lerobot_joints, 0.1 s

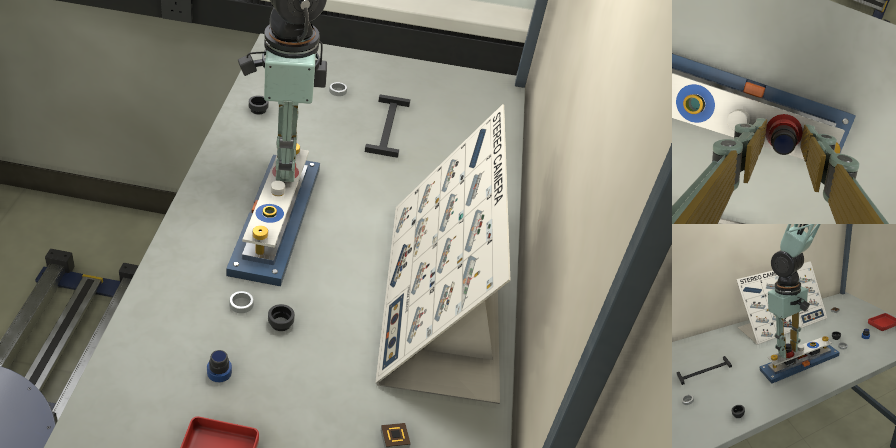R joints -31 43 112 0 25 -159, 641 373 895, 0 0 -100, -18 98 0, 47. Torso joints 165. Base. Camera 889 -829 1851, -9 74 -67, 98 19 8
{"j1.pos": -31.4, "j2.pos": 42.8, "j3.pos": 111.9, "j4.pos": 0.1, "j5.pos": 25.3, "j6.pos": -159.2, "grip.pos": 27, "t1.pos": 165.0, "forward.pos": 0.0, "left.pos": 0.0, "turn_left.pos": 0.0}

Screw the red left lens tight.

{"j1.pos": -31.4, "j2.pos": 42.8, "j3.pos": 111.9, "j4.pos": 0.1, "j5.pos": 25.3, "j6.pos": -165.9, "grip.pos": 4, "t1.pos": 165.0, "forward.pos": 0.0, "left.pos": 0.0, "turn_left.pos": 0.0}
